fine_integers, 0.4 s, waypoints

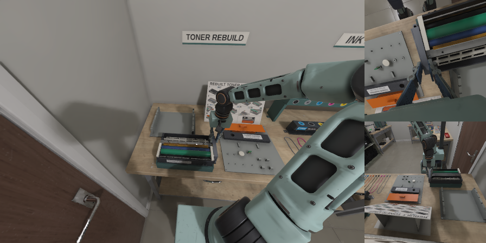R 432 -5 1007, -1 0 -100, -1 100 0, 19. Base. Camera 1 142 1560, 71 6 -70, 8 -100 0
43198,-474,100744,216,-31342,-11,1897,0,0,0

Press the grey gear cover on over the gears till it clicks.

43193,-553,99832,236,-31370,3,0,-6,3,1
